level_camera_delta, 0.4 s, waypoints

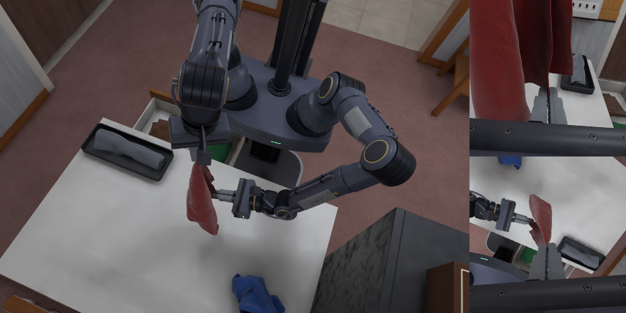R -53 643 345, -10 99 -2, -97 -10 -20, 2. L -19 963 382, -94 24 23, 23 0 97, 2. Base. Camera 1940, 4 88 47, 100 -5 0

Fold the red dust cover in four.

R498500503500498500499 L504498499499500498498 B500500500
